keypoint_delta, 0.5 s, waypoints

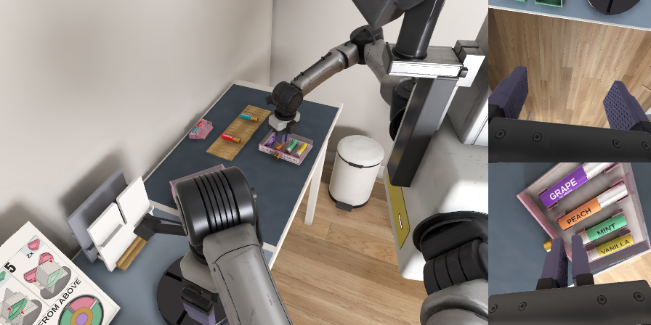R 117 765 933, -4 100 5, 79 0 61, 9. L -40 470 248, -2 100 0, 47 0 88, 94. Base. Camera 834, -1 68 73, 100 1 0

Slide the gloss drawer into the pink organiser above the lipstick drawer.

R461509501515500477503500499 L500500500
